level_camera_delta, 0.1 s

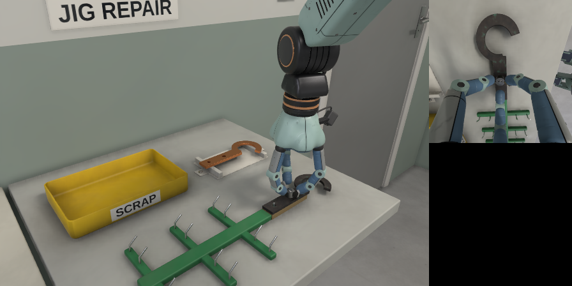R 146 360 546, 0 100 0, 10 0 -99, 24, tips 0 -21 146, 17 9 146, -18 10 146. Base. Camera 1225, 0 45 89, 100 0 0

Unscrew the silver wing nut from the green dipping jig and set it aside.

R500487500500508500512t500493501i505504501m497503501 B500500500
